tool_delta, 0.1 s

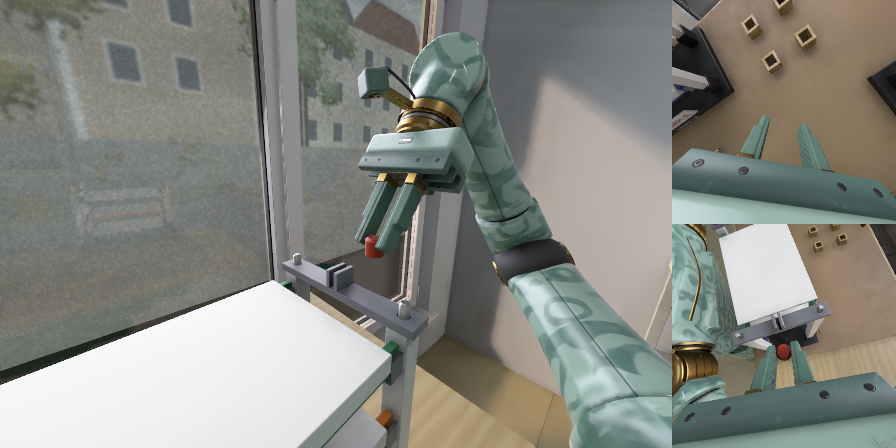R 44 84 254, -43 83 -35, -63 0 78, 20. L -405 250 -40, -28 91 32, 95 30 -3, 40. Base. Head -41 15. Camera 380, 0 26 97, 100 0 0

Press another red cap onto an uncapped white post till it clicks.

R530460497505502492480 L500500500 B500500500 E500500
